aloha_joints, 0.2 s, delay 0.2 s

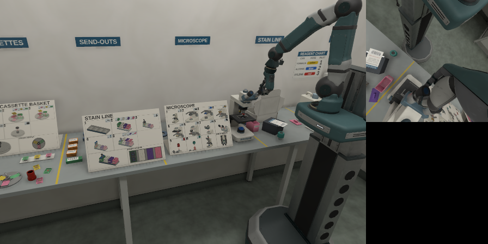R joints 61 -2 138 36 -154, 206 -325 364, 8 -70 -71, 1 72 -70, 14, tips 16 26 124, 16 66 126, 6 45 62. Torso joints 756. Base. Camera 995 884 796, -22 -87 -43, -97 23 3
[1.070, -0.041, 2.408, 0.631, -2.689, 0.14, 0.016, 0.026, 0.124, 0.016, 0.066, 0.126, 0.006, 0.045, 0.062, 0.756, 0.000, 0.000, 0.000]

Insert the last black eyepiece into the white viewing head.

[1.080, -0.009, 2.397, 0.608, -2.698, 0.01, 0.018, 0.048, 0.117, 0.019, 0.043, 0.118, 0.006, 0.045, 0.062, 0.756, 0.000, 0.000, 0.000]
